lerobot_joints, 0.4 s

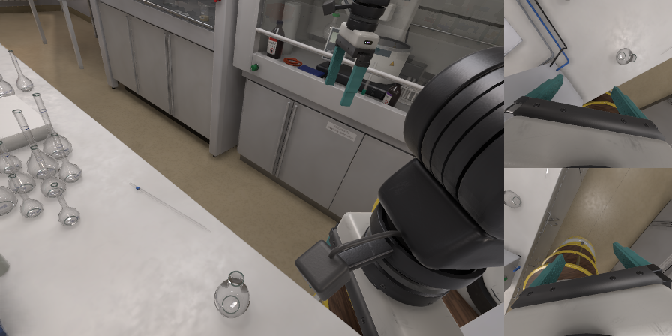R joints 11 -6 -1 105 -9 79 -11, 424 -288 392, 0 0 -100, 0 -100 0, 110. L joints 4 19 0 86 -10 74 -1, 592 238 328, 0 0 -100, 0 -100 0, 110. Camera 741 335 647, -16 -75 -64, -99 9 14
{"right_j1.pos": 11.4, "right_j2.pos": -5.8, "right_j3.pos": -0.8, "right_j4.pos": 105.0, "right_j5.pos": -9.2, "right_j6.pos": 78.8, "right_j7.pos": -10.6, "right_grip.pos": 100, "left_j1.pos": 4.2, "left_j2.pos": 18.9, "left_j3.pos": 0.4, "left_j4.pos": 86.1, "left_j5.pos": -9.6, "left_j6.pos": 74.4, "left_j7.pos": -1.3, "left_grip.pos": 100}

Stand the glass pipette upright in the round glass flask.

{"right_j1.pos": 11.2, "right_j2.pos": -3.8, "right_j3.pos": -0.4, "right_j4.pos": 103.8, "right_j5.pos": -9.4, "right_j6.pos": 77.9, "right_j7.pos": -8.8, "right_grip.pos": 86, "left_j1.pos": 4.1, "left_j2.pos": 19.0, "left_j3.pos": 0.4, "left_j4.pos": 86.1, "left_j5.pos": -9.6, "left_j6.pos": 74.5, "left_j7.pos": -1.2, "left_grip.pos": 100}
